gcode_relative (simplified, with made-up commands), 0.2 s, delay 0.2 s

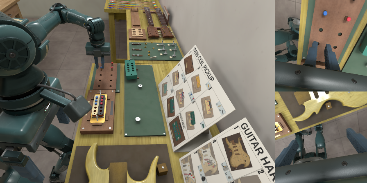R 364 -220 1163, 0 0 -100, 0 -100 0, 110. L 303 355 941, 0 -1 -100, 99 13 0, 17. Base. Camera 525 -386 1471, -2 73 -68, 100 7 5

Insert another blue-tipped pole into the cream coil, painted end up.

T2 G91 G1 X-3.0 Y14.1 Z-14.8
